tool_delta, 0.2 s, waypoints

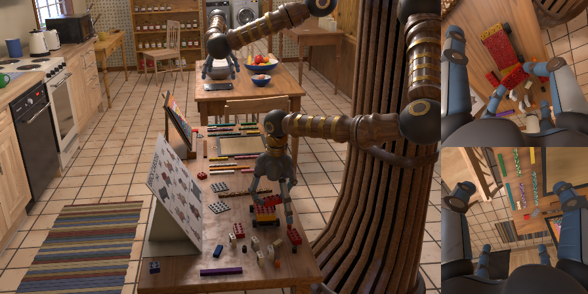R -18 523 2236, 0 100 0, -83 0 -56, 195, tips 0 -110 179, 109 0 179, 0 109 179, -109 0 179. L 142 719 1233, -4 99 13, 93 -1 36, 57, tips 0 38 178, 128 0 172, 0 -38 177, -121 0 175. Base. Camera 1598, -2 39 92, 100 4 0

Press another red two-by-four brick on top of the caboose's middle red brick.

R500500500500500498500t500500500i500500500m500500500r500500500 L545501517495501531486t500480490i500500500m500530486r500500500 B500500500
